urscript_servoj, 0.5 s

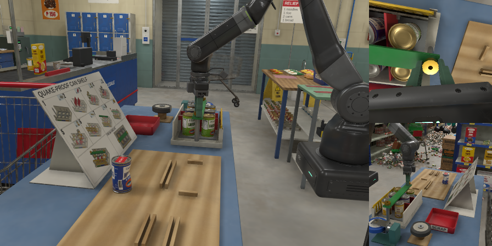R joints 10 39 87 0 55 157, 538 -150 137, 0 0 -100, -23 97 0, 29. Torso joints 503. Base. Camera 487 913 419, 9 -95 -29, -99 -11 4
servoj([0.1736, 0.6771, 1.5102, -0.0003, 0.9533, 2.7396])
rq_move(188)
set_torso([0.503])
set_base([0.000, 0.000, 0.0000])

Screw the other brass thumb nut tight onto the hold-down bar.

servoj([0.1745, 0.6773, 1.5089, 0.0000, 0.9555, 2.7541])
rq_move(153)
set_base([0.000, 0.000, 0.0001])
